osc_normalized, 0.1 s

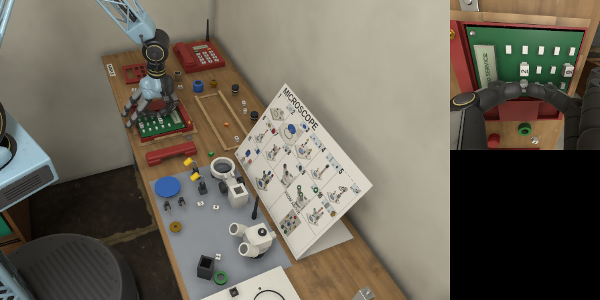R 604 56 36, -6 3 -100, -92 39 6, 6, tips 0 -17 158, 30 111 168, 0 12 160, -30 112 167. Base. Camera 21 -802 933, 51 46 -72, 70 -71 5

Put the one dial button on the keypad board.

[0.000, 0.000, 0.000, 0.000, 0.000, 0.000, 1.00, 0.000, 0.000, 0.000, 0.000, 0.000, 0.000, 0.000, 0.000, 0.000, 0.000, 0.000, 0.000, 0.000, 0.000, 0.000]
